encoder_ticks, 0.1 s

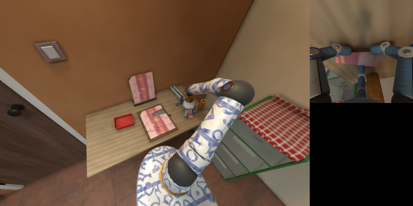R joints 68 45 45 105 -54 51 53, 425 -303 810, -5 -16 -99, 68 -73 8, 52, tips 0 -30 133, 27 13 133, -37 22 147. Torso joints 475. Base. Camera 15 125 1498, 64 -22 -74, -32 -95 0
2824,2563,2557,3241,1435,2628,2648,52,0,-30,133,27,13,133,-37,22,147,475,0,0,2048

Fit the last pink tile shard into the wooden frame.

2854,2534,2588,3265,1432,2616,2663,38,0,-28,132,25,15,132,-24,13,144,476,0,0,2048
